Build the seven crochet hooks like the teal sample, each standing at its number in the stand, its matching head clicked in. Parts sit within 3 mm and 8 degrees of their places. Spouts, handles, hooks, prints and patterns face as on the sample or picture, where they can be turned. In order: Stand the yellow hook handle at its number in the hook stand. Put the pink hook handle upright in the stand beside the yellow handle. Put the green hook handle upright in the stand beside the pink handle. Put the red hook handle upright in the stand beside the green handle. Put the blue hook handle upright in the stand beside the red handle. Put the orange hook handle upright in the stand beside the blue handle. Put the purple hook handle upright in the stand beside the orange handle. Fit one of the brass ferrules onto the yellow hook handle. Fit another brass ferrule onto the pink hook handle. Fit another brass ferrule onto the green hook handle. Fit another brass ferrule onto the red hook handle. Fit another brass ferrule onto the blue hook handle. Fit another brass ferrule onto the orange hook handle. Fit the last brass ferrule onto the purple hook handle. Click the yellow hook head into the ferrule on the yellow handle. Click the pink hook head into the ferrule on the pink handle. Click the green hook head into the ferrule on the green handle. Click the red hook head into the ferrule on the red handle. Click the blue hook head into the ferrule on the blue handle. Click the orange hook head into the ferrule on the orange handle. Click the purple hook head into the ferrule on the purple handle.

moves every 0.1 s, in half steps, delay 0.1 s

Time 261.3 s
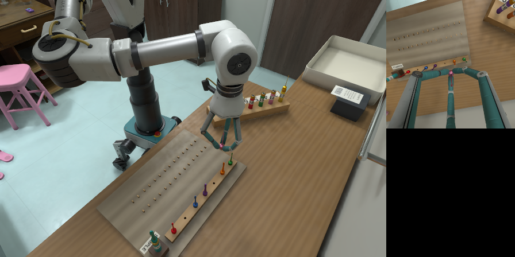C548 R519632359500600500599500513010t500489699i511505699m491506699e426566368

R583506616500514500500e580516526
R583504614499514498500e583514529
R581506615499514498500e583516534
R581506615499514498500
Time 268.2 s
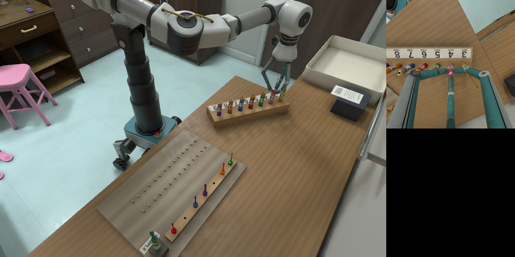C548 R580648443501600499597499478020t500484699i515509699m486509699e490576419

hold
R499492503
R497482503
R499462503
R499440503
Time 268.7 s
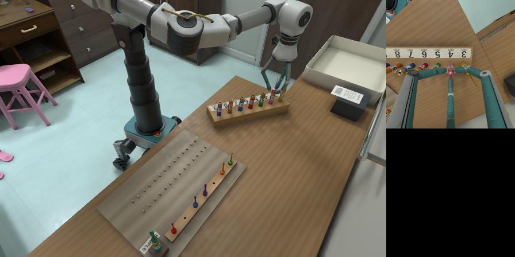C548 R580648443501600499597499478023t500482699i516509699m484510699e490576419

R499416503500496500500e507456491
R496392501500492500500e510442488
R493376494498486501500
R486368484500482500500
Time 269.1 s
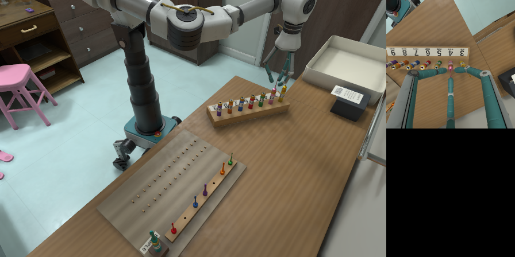C548 R580635443501600499598498479023t500482699i516509699m484510699e491570417

R472382465501480502500
R454404440501480502500e467458440
R439442416501480502500e448460417
R428480403501480502500e434476407
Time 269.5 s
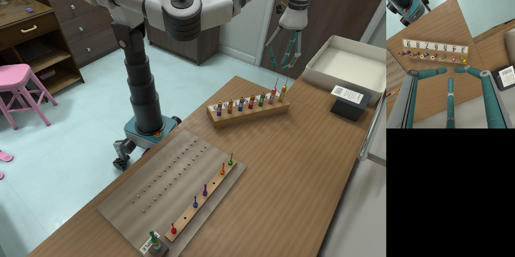C548 R577616438502600499599498490023t500482699i516509699m484510699e489561410

R426514397501480502500e424494409
R425540400501482502500
R428554403499482503500
R429562407501480502500
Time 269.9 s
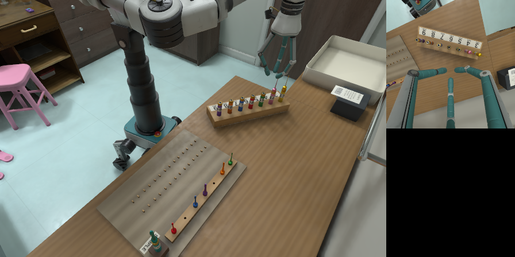C548 R566615423501600499600499500023t500482699i516509699m484510699e477559395

R431564406500480500500
R431566406500480500500
R431564406500480500500
R431564406499480503500e420520457
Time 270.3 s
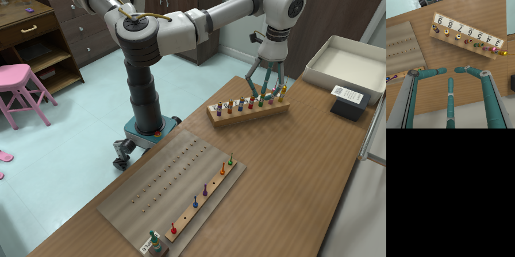C548 R554626405501600500599499512023t500482699i516509699m484510699e464565384

R431564406499480503500
R431564406498480501500
R432566408500482500500
R433562410500482500500
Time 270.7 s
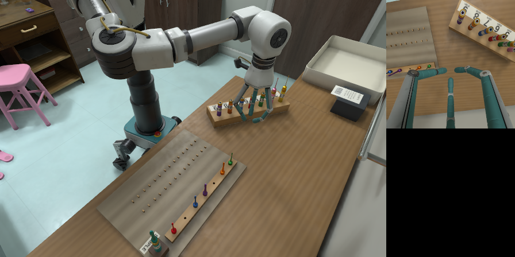C548 R543638388500600500597500524023t500482699i516509699m484510699e451568377

R437556417500484500500
R447546430500484500500
R459536447500488500500
R474524463
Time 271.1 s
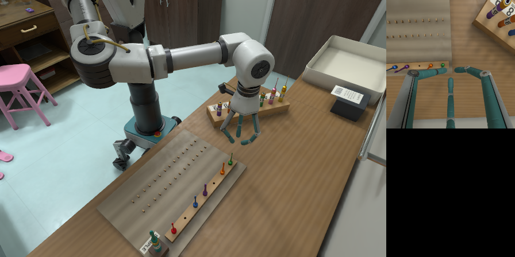C548 R533648374500600500594500533023t500482699i516509699m484510699e440571373

R484514478498496501500
hold
hold
hold
